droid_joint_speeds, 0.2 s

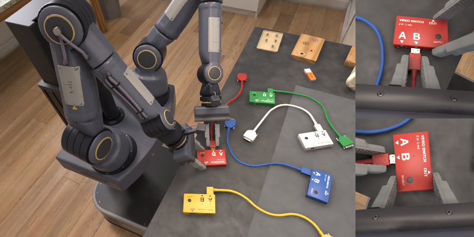R joints 96 -36 115 141 94 13 91, 355 -73 18, 46 19 -87, 38 -92 0, 55. L joints 16 33 37 133 51 -3 71, 371 -4 17, 27 -64 -72, -92 -39 0, 19. Torso joints 398. Camera 504 -470 767, -29 54 -79, 92 39 -8

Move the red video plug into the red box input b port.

[0.00, 0.00, 0.00, 0.00, 0.00, 0.00, 0.00, 0.59, -0.06, 0.01, -0.02, -0.02, 0.02, -0.01, 0.01, 1.00, 0.000]
